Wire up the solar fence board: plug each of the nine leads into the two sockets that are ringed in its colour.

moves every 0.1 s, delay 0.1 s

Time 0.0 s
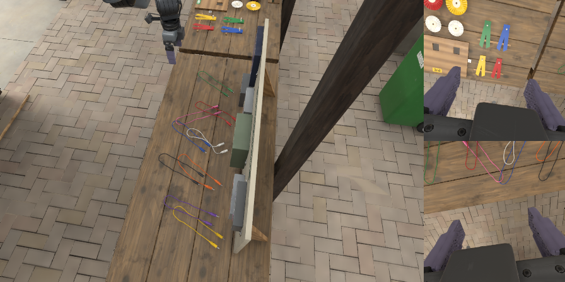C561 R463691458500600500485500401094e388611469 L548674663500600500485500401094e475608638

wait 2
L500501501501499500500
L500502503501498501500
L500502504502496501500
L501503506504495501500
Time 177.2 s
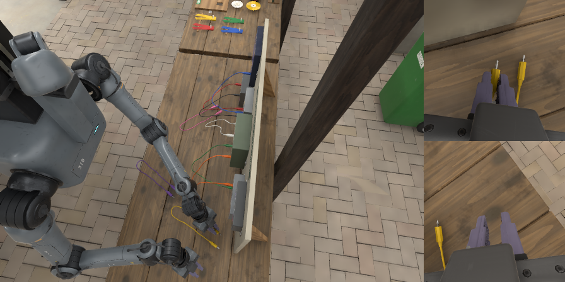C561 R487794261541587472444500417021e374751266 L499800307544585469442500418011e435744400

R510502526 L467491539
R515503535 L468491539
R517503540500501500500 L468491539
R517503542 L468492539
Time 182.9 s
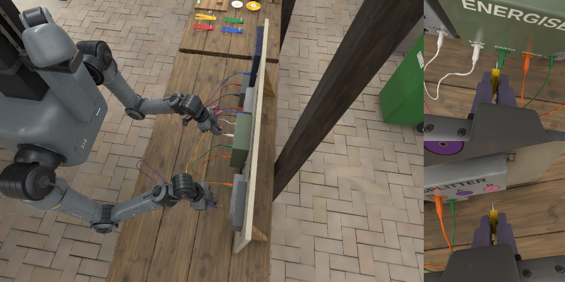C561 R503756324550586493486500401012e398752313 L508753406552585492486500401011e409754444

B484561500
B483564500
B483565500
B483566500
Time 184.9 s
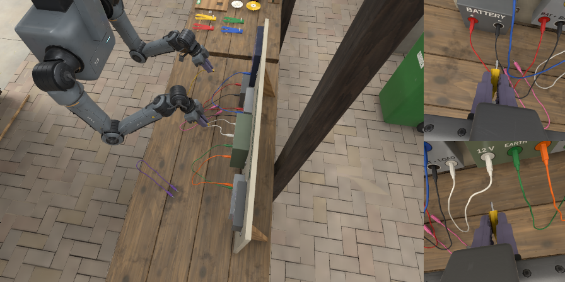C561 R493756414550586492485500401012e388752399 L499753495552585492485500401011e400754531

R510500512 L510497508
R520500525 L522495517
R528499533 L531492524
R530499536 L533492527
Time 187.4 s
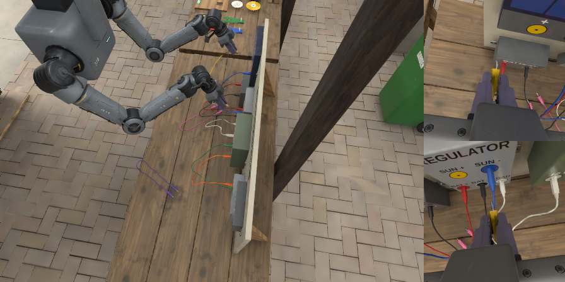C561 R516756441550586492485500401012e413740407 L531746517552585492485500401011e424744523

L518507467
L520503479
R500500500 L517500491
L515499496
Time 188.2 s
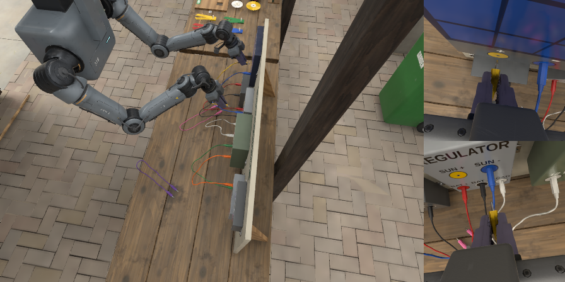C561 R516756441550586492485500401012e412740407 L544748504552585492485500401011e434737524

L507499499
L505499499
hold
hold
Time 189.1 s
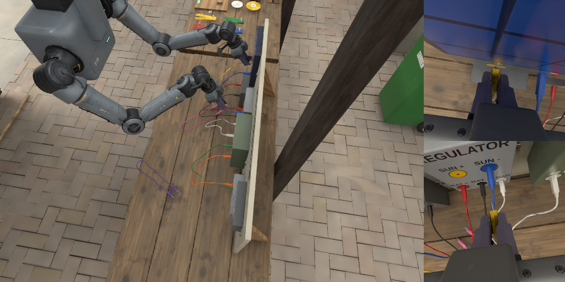C561 R515757441550586492485500401012e412740407 L548748504552585492485500401011e437735524

L511495498
L512495498
hold
hold
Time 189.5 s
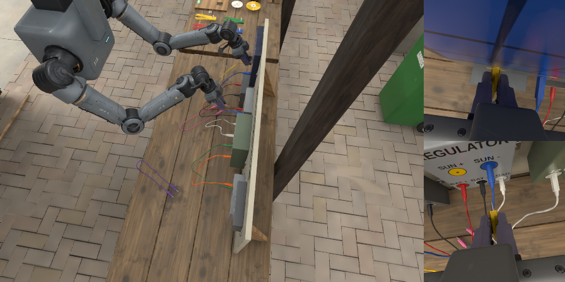C561 R515757441550587493485500401012e412740407 L548748504551586492485500401011e438734523

L513495498
hold
L512495498499500495500
hold
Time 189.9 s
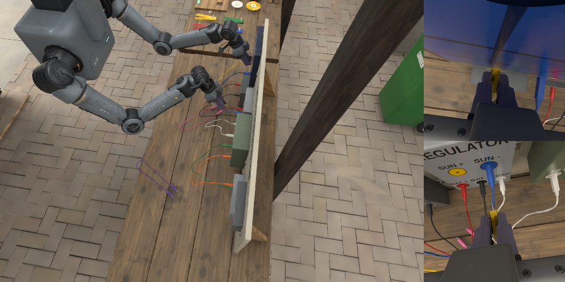C561 R515757441550587493485500401012e412740407 L548748504551585492485500401012e438734523

hold
L507497499499500497500
L502500500500500498500
L500501500500500499500
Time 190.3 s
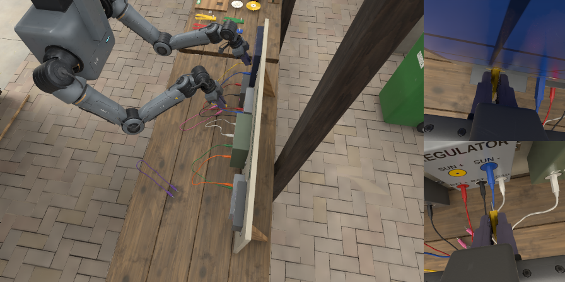C561 R516756441550586492485500401012e413740407 L548748504552585492485500401011e437735524

L498501500
hold
hold
R505509511 L499501500500500501510
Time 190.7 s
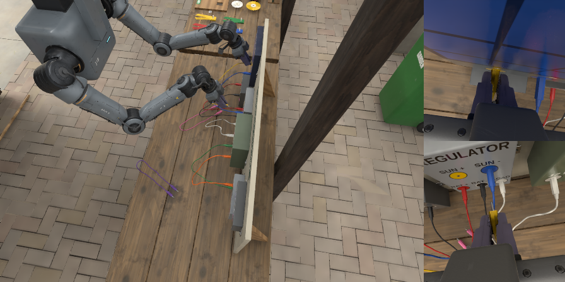C561 R516757442550586492485500401012e413740407 L548748504553584492485500401011e437735524

R512517522500501500500 L500501500
R519519526
R524518523 L498500500
R525513516 L491490501
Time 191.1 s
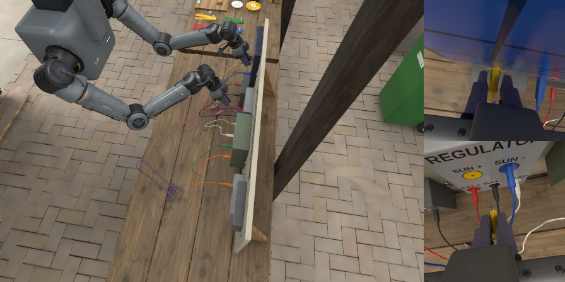C561 R524764451549586492484500401012e419735413 L548748504552585492485500401021e437735524

R523507509 L482481504
R518502502 L471482509500500501500
R513500499 L463486514500500502500
R509500498 L467488516501500502500
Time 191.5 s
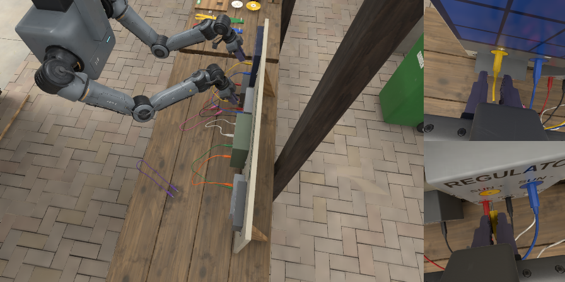C561 R532766453550586492484500401012e424729417 L536741508551585492485500401021e431740522

R508499499 L477490515501500502500
R509499499 L488493509500500502500
R508499499
R504499499
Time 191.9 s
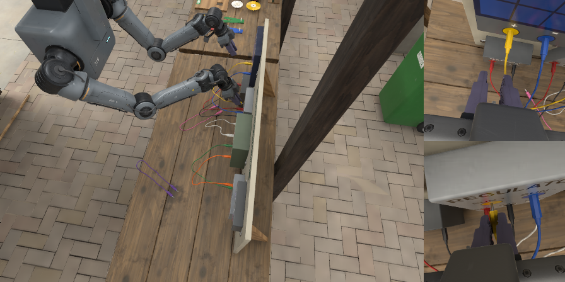C561 R535766453549587492484500401012e427727419 L529738512549587492485500401021e428741521

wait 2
R502499499
hold
L502499500
L502499499
hold
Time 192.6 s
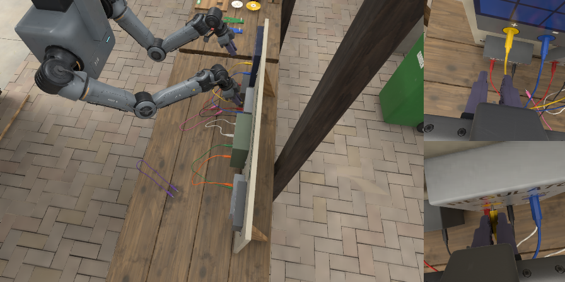C561 R535766453549587492484500401012e427726419 L530738512549587492485500401021e429741521

hold
hold
R507498498
R511497498500500498500
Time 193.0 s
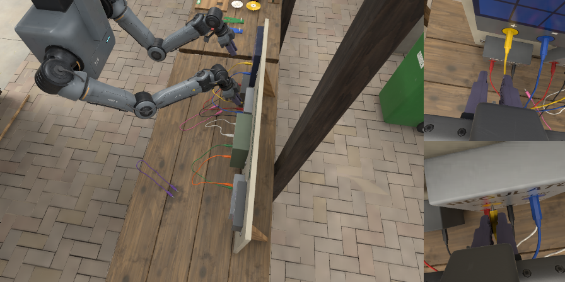C561 R536766453549587492484500401012e427726419 L530738512549587492485500401021e429741521

R511495498500500497500
R512494498
R514494497
R513494497
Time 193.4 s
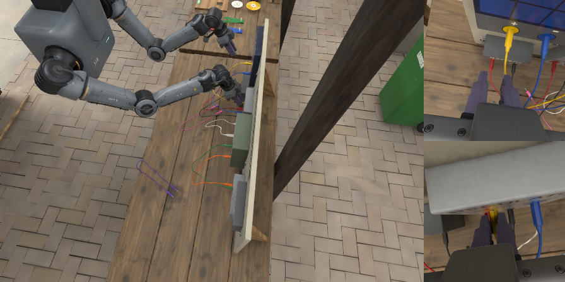C561 R538766452549587492485500401012e429724420 L529738512549587492485500401021e429741521

R512494498500500496500
hold
hold
R507496498500500497500
R502498499500500498500
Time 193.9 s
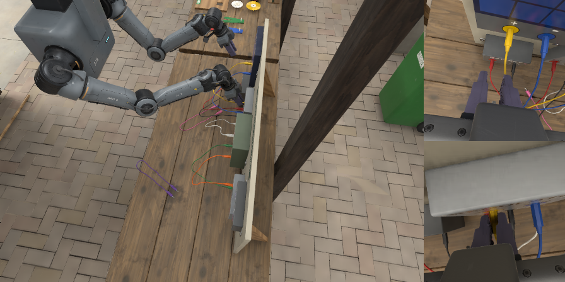C561 R538766452549587492485500401012e429724420 L529738512549587492485500401021e429741521

R500499500500500499500
R498500500
hold
hold
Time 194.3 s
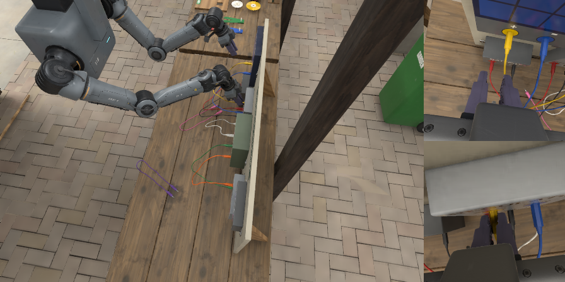C561 R538766452550586492485500401012e428725419 L530738511549587492485500401021e429741521

hold
R499500500500501501510
R500500500
R500500500500500500500
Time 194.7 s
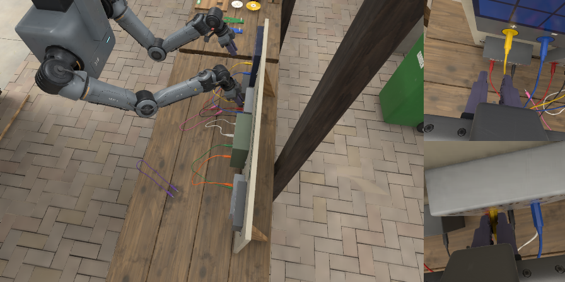C561 R538766452549587492484500401012e428725420 L530738511549587492485500401021e429741521

R498498500
R490490501
R479482503
R461485504500498501500
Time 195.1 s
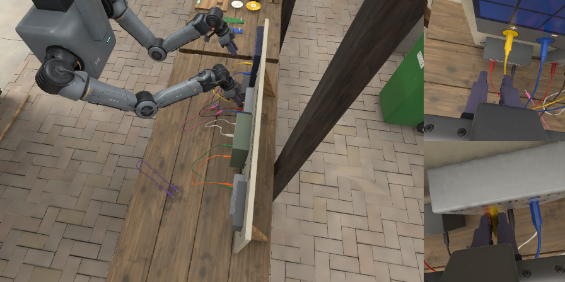C561 R532761453550586493485500401006e426728418 L530737511549587492485500401021e429741521

R450500503500496503500
R449512500499494504500
R451517498499491504500
R452522495499489505500
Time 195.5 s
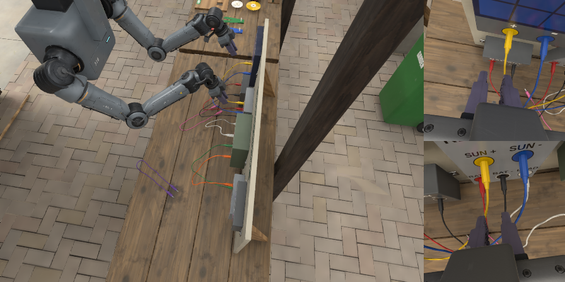C561 R513765453547588497494499400022e411741412 L530738511549587492485500401021e429741521

R452526492499488506500
R454528491499486506500
R456529491499485506500
R458530489499485506500
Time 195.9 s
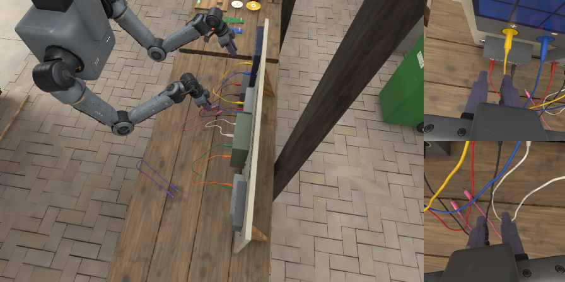C561 R492777449539592504515498401022e392751410 L530738511549587492485500401021e429741521

R459532487499484507500
R460533487498484507500
R461532487498484507500
R467527488499486506500
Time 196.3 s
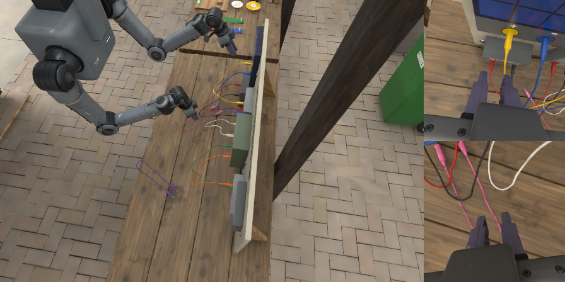C561 R474791443528595510539499408022e374755415 L530738511549587492485500401021e429741521

R475520492500490505500
R487511496500495502500
R496503498499498501500
R500500499 L500500500
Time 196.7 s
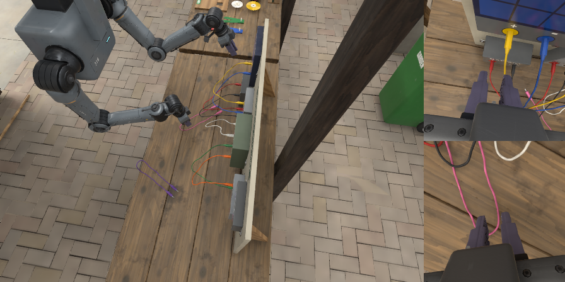C561 R467797441522597512549500413022e368756417 L530738511549587492485500401021e429741521

R501500500500500500500
hold
R500502500500501500493
R501515500500506500500
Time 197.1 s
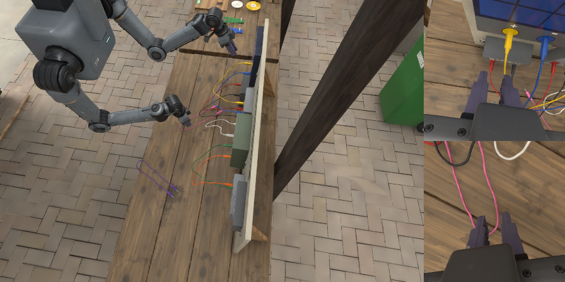C561 R467797441523597512548500412022e368756417 L530738512549587492485500401021e429741521

R501528499500509500500
R500530498500507500500
R500526499500504500500
R500517501
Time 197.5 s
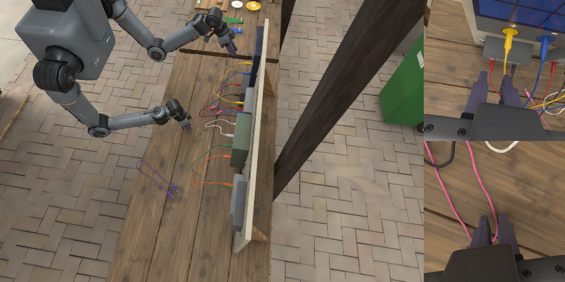C561 R468810441524597510539500408015e368756410 L530738511549587492485500401021e429741521

R500509500
R500504500
hold
R500501500500500500485
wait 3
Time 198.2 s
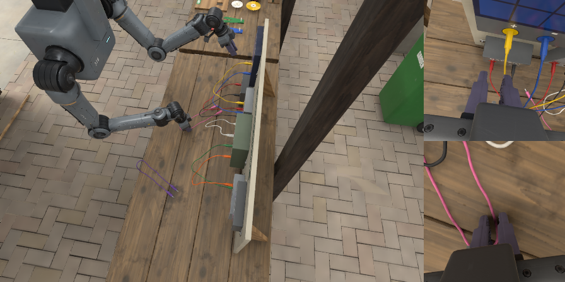C561 R468812441524597510539500408015e369756409 L530738512549587492485500401021e428741521

hold
hold
hold
hold
R491496498
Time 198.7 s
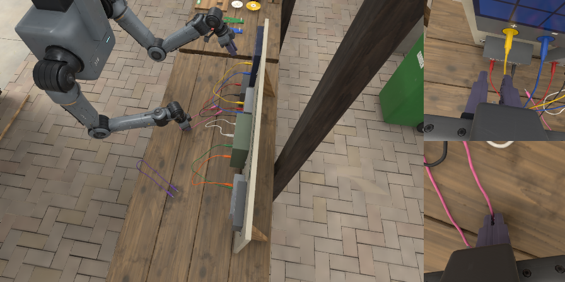C561 R468812441524597510539500408003e369756409 L530738512549587492485500401021e428741521

R481491495500502500500
R471493492500504500500
R466497491500506500500
R464499490500507500500
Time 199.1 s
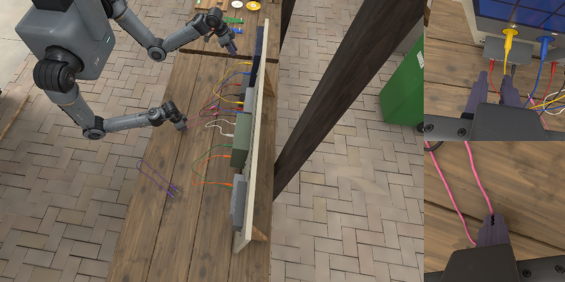C561 R456809438524597509533500406003e357756406 L530738512549587492485500401021e429741521

R464499490500507500500
R464501491500506500500
R464503491500506500500
R464504490500506500500
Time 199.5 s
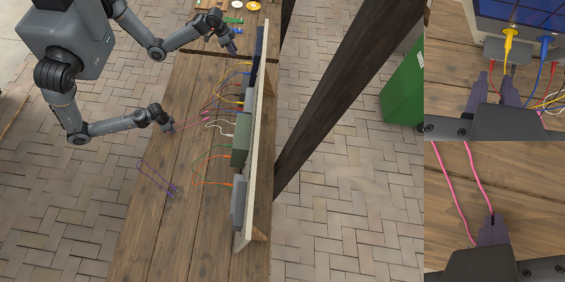C561 R440809433525597506524500403003e342753396 L530738512549587492485500401021e429741521

R465505490500506500500
R469504492500505500500
R476503494500504500500e487489477
R487502496e494494487
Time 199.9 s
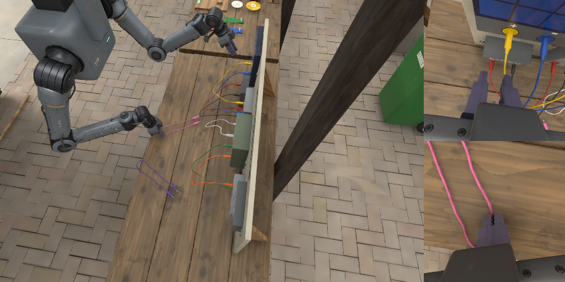C561 R428811430526596504516500401003e333747384 L530738511549587492485500401021e429741521

Re498498497
hold
hold
hold
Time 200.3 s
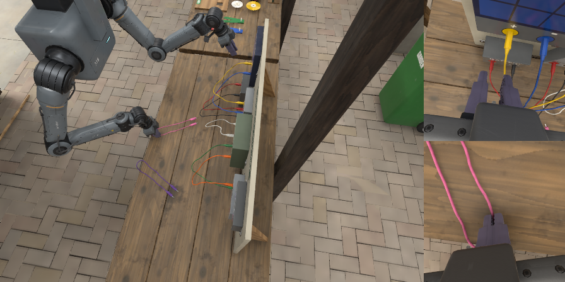C561 R426811429526597504515500401003e333747383 L530738512549587492485500401021e429741521

R500500500500500500518
hold
hold
R500498500
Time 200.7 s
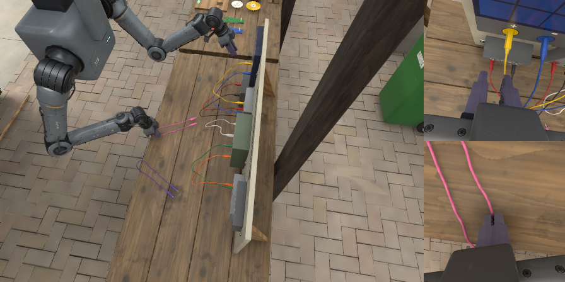C561 R426811429526597504515500401003e333747383 L530738512549587492485500401021e429741521

R501489500
R502478499
R506469499
R510466499
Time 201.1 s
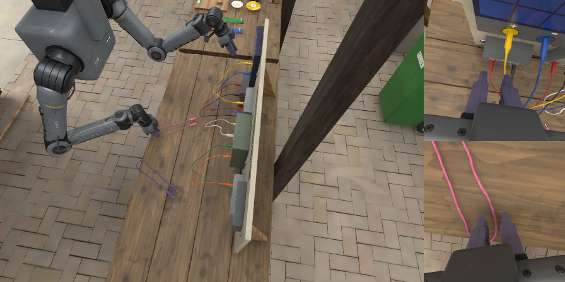C561 R427802429526596504515500401021e332747386 L530738511549587492485500401021e429741521

R511471499
R509478499
R505488499
R502497499
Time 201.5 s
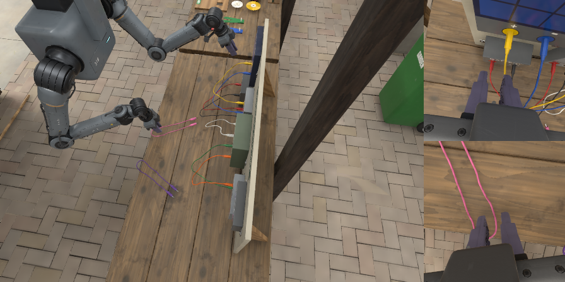C561 R430793429526597504515500401021e333749393 L530738512549587492485500401021e429741521

hold
hold
R518502507501497497500 L489510496500498500500
R536504515502493494500 L477520492500496500500
R545505519503491492500 L469526490500494500500
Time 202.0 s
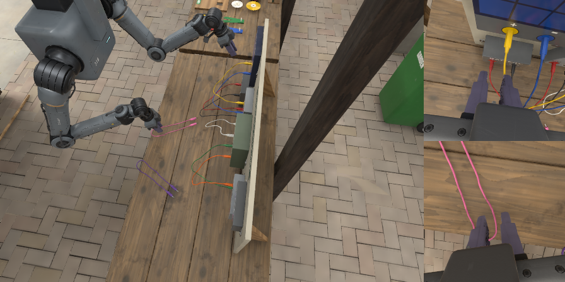C561 R439794432530595507521501402021e338752397 L525742510550587494488500401021e423745523

R549505521503490491500 L466529488500493500500
R551506522503490490500 L465531487500493500500
R550505521503490490500 L465531487500493500500
R543504518502491491500 L465531487500493500500
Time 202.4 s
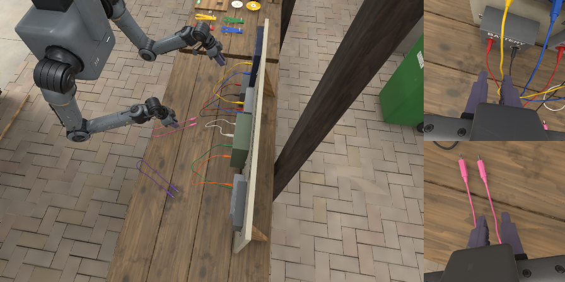C561 R461796441541590517535501406021e352755407 L509755504550586500499500400021e409752535

R533503514502493493500e524502504 L465531488500493500500
R518502507501496496500e514501501 L465530488499493501500
L465530487499494501500
L464530486500494500500
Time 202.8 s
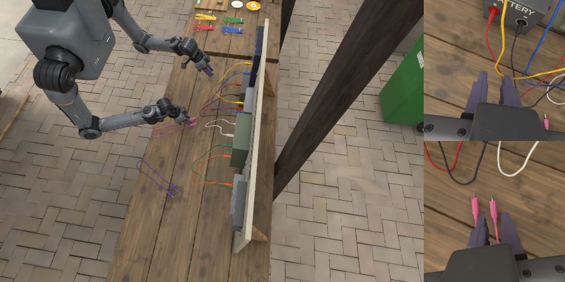C561 R470797445545587521542500409021e358756409 L494769498550587505510500400021e402751552

L464531487500493500500
L466530488499493500500
L466530487499493501500
L465530486500493501500
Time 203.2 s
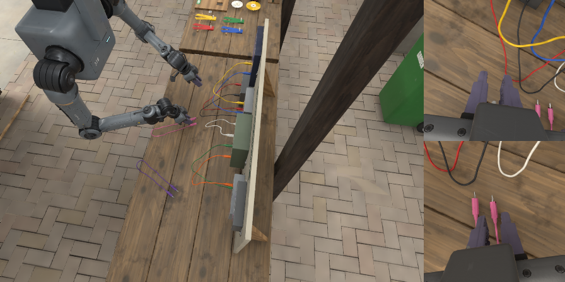C561 R470797445546587521542500409021e358756409 L480781494550586510519500402021e407745566

R500500500 L465529487500493500500
L471525490500494500500
L479519493500496501500
L488510495
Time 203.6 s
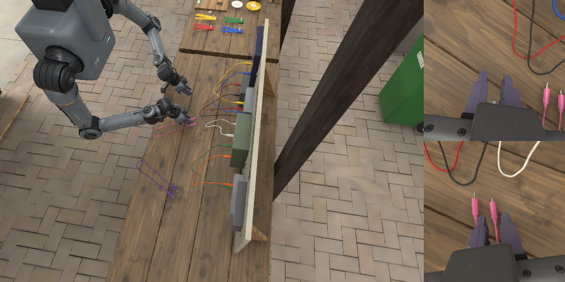C561 R470797445546587521542500409021e358756409 L465794488548586515529500404021e415740567

hold
hold
L500500500
R501502501
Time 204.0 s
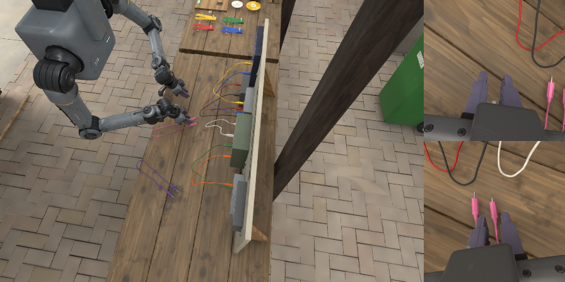C561 R470797445546587521542500409021e358756409 L464794488548587515529500404021e415740567

R505509504500502500500
R510517507500503500500
R510521507500503500500
R507521505
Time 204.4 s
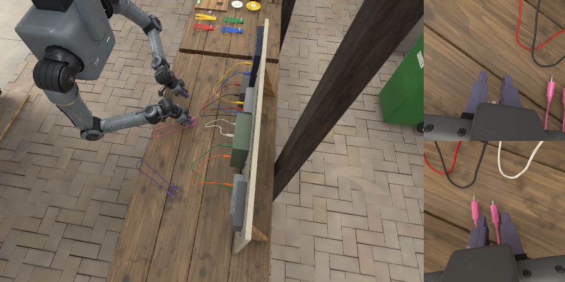C561 R473803447546587519538500408021e363756406 L464794488548587515529500404021e415741567

R502519502
R501515501
R501510501
R501505500
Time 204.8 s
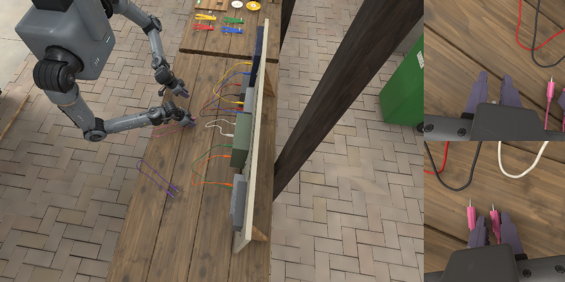C561 R474810448546587519538500408021e364756406 L464794488548587515529500404021e415741567

hold
hold
R499500500500500500479
hold
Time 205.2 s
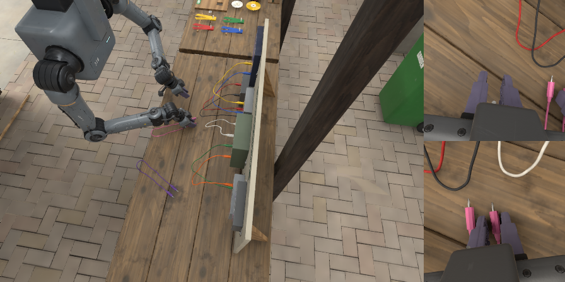C561 R474811448546587519538500408021e364756405 L464794488548587515529500404021e415741567

hold
hold
hold
hold
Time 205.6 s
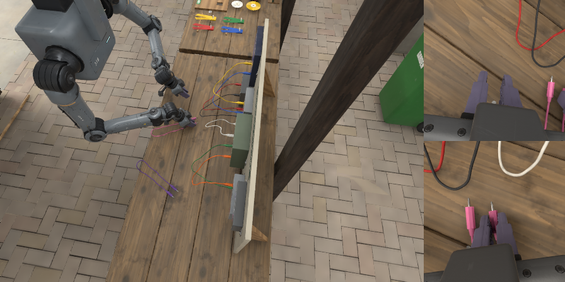C561 R474811448546587519538500408011e364756405 L464794488548587515529500404021e415741567

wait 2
R498488498
R496476494 L500500498
R496476480 L501501486500499500500
R498480466 L503502473
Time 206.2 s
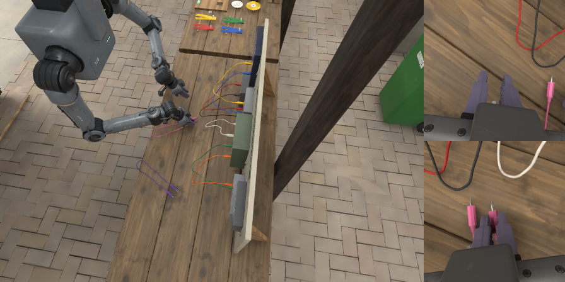C561 R473804446546587519538500408011e361756406 L464794487547587515529500404021e416741565

R500484457 L505503461499499500500
R500487455 L505503457
R500488455 L506503456500498500500
R500488456 L505503457
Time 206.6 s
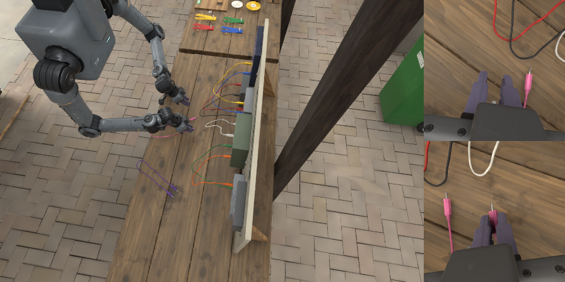C561 R472796425546586519538500408011e359756416 L467796468547587516532500405021e421744547

R500490463 L504502464
R499493473 L503502475
R499497487e510499506 L502501488
R500499496e504500498 L500500496
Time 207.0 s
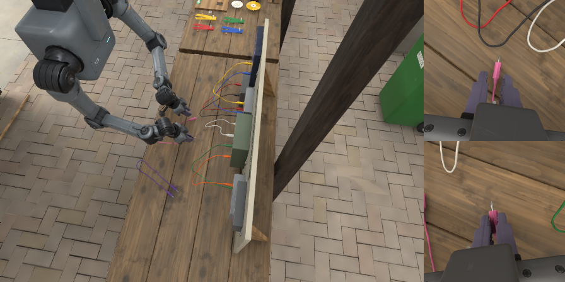C561 R472793413546586519538500408011e365755424 L469797456547587516532500405021e424745535

L499500500500499500500
hold
hold
hold
